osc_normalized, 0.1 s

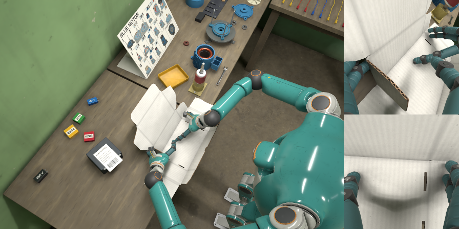R 525 -69 820, 51 2 -86, 10 -99 4, 126, tips 0 -75 146, 12 74 146, -12 74 147. L 559 88 874, 25 -81 -53, -75 -51 42, 94, tips 0 55 146, 12 -58 146, -12 -55 147. Base. Camera 356 508 2086, 18 -43 -89, -89 -46 5

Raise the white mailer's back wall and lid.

[0.000, 0.000, 0.000, 0.000, 0.000, 0.000, -0.86, 0.000, 0.000, 0.000, 0.000, 0.000, 0.000, 0.000, 0.000, 0.000, -0.045, 0.013, -0.029, 0.058, -0.166, -0.064, -0.45, 0.000, 0.000, 0.000, 0.000, 0.009, 0.000, 0.000, 0.000, 0.000, 0.000, 0.000, 0.000]
